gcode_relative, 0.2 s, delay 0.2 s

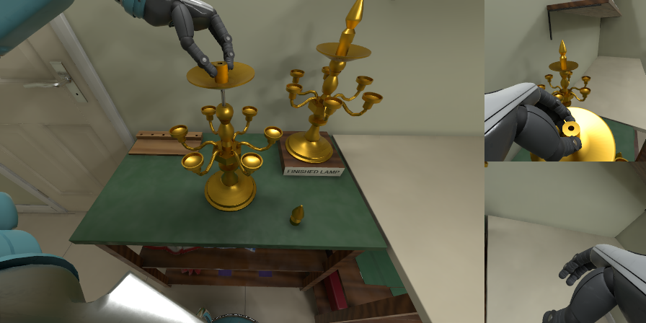R 455 -332 294, 6 12 -99, 91 -41 0, 52, tips 15 13 124, 24 80 125, 6 80 125. L 469 221 373, -19 -60 -78, -94 35 -4, 17, tips 16 -30 124, 23 -63 126, 6 -62 125. Base. Camera 173 34 487, 63 30 -72, 43 -90 0

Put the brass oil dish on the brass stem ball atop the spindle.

T1 G91 G1 X0.0 Y0.0 Z0.0 A0.0 B0.0 C0.0 S52.3
T2 G91 G1 X0.1 Y-0.1 Z-17.7 A0.0 B0.0 C0.0 S2.4
